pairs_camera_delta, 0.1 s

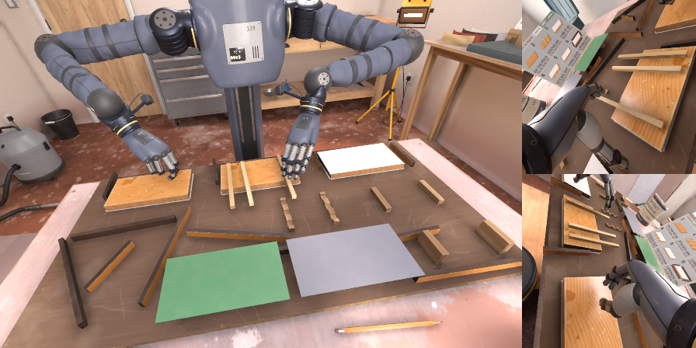R -268 -4 671, 6 77 63, 88 25 -40, 24, tips 15 27 124, 24 67 125, 7 66 126, -10 41 66, -21 39 60. L 101 -37 687, 6 78 63, 46 -58 67, 96, tips 15 26 114, 21 -119 115, 4 -120 116, -13 -121 113, -28 -116 94. Base. Camera 482, -6 -78 -63

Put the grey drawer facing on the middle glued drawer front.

R: position x=+0 y=+0 z=+0 grip=-1 thumb thumb_x=+0 thumb_y=+0 thumb_z=+0 index index_x=+0 index_y=-1 index_z=+0 ring ring_x=+0 ring_y=+0 ring_z=+0 little little_x=+0 little_y=+0 little_z=+0 | L: position x=+3 y=+9 z=-16 rotation rx=-0.1 ry=-1.7 rz=-1.4 thumb thumb_x=+0 thumb_y=+3 thumb_z=-2 index index_x=+0 index_y=-3 index_z=-2 middle middle_x=+0 middle_y=-3 middle_z=-2 ring ring_x=+0 ring_y=-3 ring_z=-2 little little_x=-1 little_y=-4 little_z=-3 | base forward=+0 left=+0 turn_left=+0.0
